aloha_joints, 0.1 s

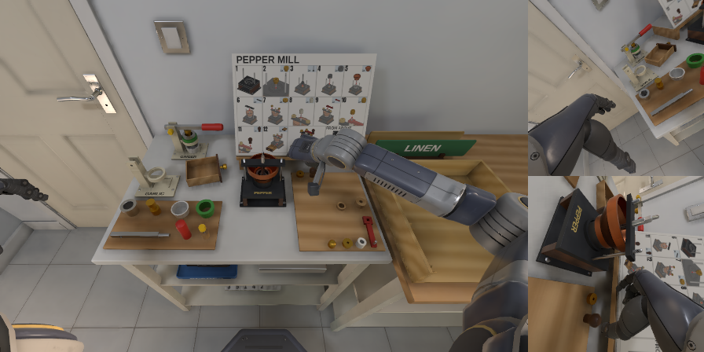R joints 41 73 -89 92 45 -51 -8, 604 -127 83, 46 -29 -84, 54 84 0, 44, tips 15 7 124, 15 89 125, 6 43 74, -10 40 66, -22 39 59. L joints -81 -59 137 108 74 -103 -12, 328 479 197, 0 0 -100, -100 0 0, 96, tips 15 12 123, 21 -106 124, 4 -106 125, -13 -107 122, -28 -104 102. Torso joints 560. Base. Head 0 49. Camera 111 1 578, 66 0 -75, 0 -100 0
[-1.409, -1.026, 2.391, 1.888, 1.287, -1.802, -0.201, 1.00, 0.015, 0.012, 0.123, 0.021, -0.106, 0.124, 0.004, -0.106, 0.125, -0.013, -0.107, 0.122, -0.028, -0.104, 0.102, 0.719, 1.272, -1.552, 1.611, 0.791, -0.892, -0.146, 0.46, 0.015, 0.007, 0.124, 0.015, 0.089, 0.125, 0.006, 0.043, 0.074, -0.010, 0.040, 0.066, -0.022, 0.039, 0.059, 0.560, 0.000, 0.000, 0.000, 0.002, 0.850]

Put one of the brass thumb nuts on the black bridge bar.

[-1.409, -1.026, 2.391, 1.888, 1.287, -1.802, -0.201, 1.00, 0.015, 0.012, 0.123, 0.021, -0.106, 0.124, 0.004, -0.106, 0.125, -0.013, -0.107, 0.122, -0.028, -0.104, 0.102, 0.718, 1.266, -1.555, 1.610, 0.783, -0.888, -0.144, 0.28, 0.015, 0.020, 0.124, 0.015, 0.077, 0.125, 0.006, 0.044, 0.074, -0.010, 0.040, 0.066, -0.021, 0.039, 0.059, 0.560, 0.000, 0.000, 0.000, 0.005, 0.849]
